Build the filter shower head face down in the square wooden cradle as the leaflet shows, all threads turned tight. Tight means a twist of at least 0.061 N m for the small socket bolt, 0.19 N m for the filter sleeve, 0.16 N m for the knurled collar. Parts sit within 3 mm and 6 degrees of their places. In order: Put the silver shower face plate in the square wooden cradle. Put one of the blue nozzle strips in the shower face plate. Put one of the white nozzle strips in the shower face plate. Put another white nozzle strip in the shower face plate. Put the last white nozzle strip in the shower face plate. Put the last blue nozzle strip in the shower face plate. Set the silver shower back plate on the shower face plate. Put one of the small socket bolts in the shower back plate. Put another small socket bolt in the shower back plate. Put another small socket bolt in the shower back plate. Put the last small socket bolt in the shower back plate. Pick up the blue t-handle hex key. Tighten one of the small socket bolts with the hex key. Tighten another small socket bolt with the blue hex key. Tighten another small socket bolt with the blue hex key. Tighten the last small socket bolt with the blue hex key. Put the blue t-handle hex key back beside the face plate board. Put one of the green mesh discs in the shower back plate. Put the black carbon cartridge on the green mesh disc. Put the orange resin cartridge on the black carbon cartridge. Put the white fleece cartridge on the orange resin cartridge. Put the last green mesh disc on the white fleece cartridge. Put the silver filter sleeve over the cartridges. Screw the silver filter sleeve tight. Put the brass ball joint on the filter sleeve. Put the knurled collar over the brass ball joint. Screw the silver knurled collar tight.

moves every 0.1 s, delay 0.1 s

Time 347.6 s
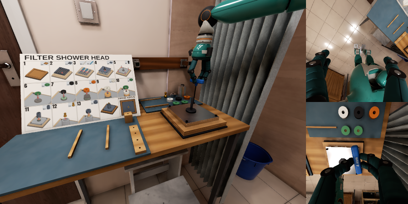C522 R551528376499600500587500550010t500486645i512513646m488515646e604465323 L426469225504600506558492581126t500575645i512426647m488426647e406435153 E448522

R498499498502441500500
R498499498502441500500
R499500498501441500500e500500500
R500500498501441500500
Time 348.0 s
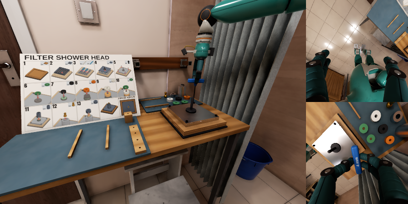C522 R550528375499600501517499599010t500486645i512513646m488515646e604466323 L426469225504600506558492581126t500575645i512426647m488426647e405435153 E448522

R500500498501442500500
R500500498501442500500
R501499498502441500500e501504500
R501500498502441500500
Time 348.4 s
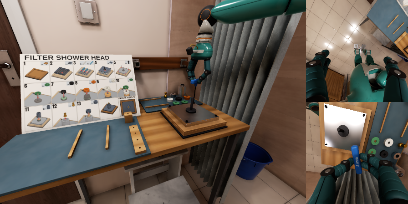C522 R550528374499600500436500577010t500486645i512513646m488515646e604467323 L426469225505600506558492581126t500575645i512426647m488426647e406435153 E448522

R502500498501441500500
R502500499501441500500e501501499
R502500500501441500500
R502500499502441500500
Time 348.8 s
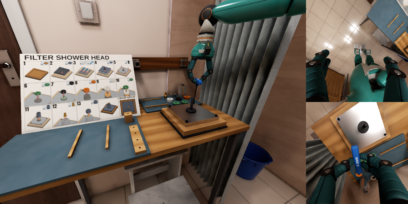C522 R551528374499600499400499500010t500486645i512513646m488515646e605468322 L426469225505600506558492581126t500575645i512426647m488426647e405435153 E448522

R502499500502441500500
R502500501501441500500e500500500
R502500501501441499500
R502500501501441500500
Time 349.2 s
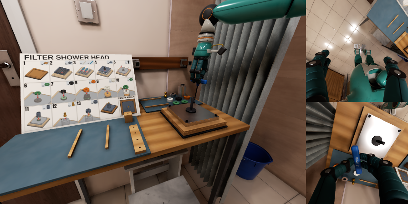C522 R552527374500600499435500424010t500486645i512513646m488515646e606470322 L426469225504600506558492581126t500575645i512426647m488426647e405435153 E448522

R502500502501441500500
R501499503502441500500e500500500
R500500502502445500500
R500501501501466500500
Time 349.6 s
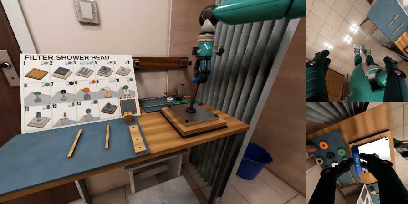C522 R552527375500600500517500401010t500486645i512513646m488515646e606471322 L426469225504600506558492581126t500575645i512426647m488426647e406435153 E448522

R500503501500487500500
hold
hold
hold
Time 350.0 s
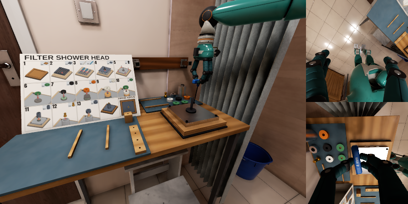C522 R552528375500600500537500407010t500486645i512513646m488515646e605471322 L426469225505600506558492581126t500575645i512426647m488426647e406435153 E448522

R500500500
R500501500m500481492
R500503500
R500504500
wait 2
